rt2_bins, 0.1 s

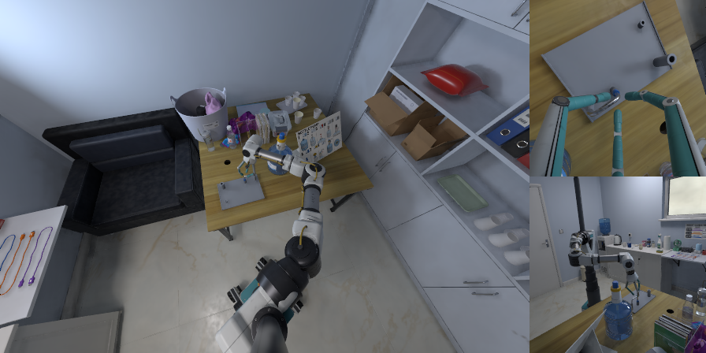R 627 -411 113, 12 24 -96, 99 5 13, 30, tips 0 -22 200, 18 11 199, -18 11 199. Base. Head -43 57. Camera 54 -58 1125, 39 -36 -85, -68 -73 0

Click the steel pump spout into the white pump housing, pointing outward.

0 129 130 122 128 128 128 211 128 128 128 128 128 128 128 128 128 128 128 128 128 128
